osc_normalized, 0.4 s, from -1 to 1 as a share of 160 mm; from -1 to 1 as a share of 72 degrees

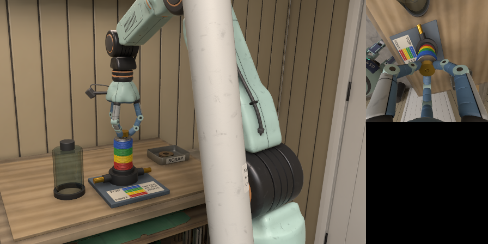R 441 -166 998, 0 -1 -100, 32 -95 1, 27, tips 0 -21 145, 19 11 146, -18 11 147. Base. Camera -232 549 1275, 53 -81 -24, -83 -55 4

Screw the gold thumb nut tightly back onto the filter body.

[-0.001, -0.002, -0.001, 0.003, -0.001, -0.665, 0.82, 0.000, 0.000, 0.000, 0.000, 0.000, 0.000, 0.000, 0.000, 0.000, 0.000, 0.000, 0.000]
